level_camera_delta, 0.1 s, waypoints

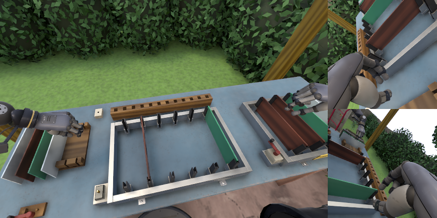R 450 384 321, -49 87 12, -84 -50 21, 10, tips 15 29 125, 15 65 125, 6 43 74, -10 41 66, -21 39 60. L -365 509 299, 7 98 18, -98 10 -18, 18, tips 15 -30 124, 24 -64 125, 6 -63 125, -10 -40 66, -21 -39 60. Base. Camera 660, 0 76 65, 100 0 0

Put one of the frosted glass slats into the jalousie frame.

R500500500500499500499t500501499i500499500m500500500r500500500l500500500 L424504507499500502501t500500499i501500500m501499499r500499499l500500500 B500500500
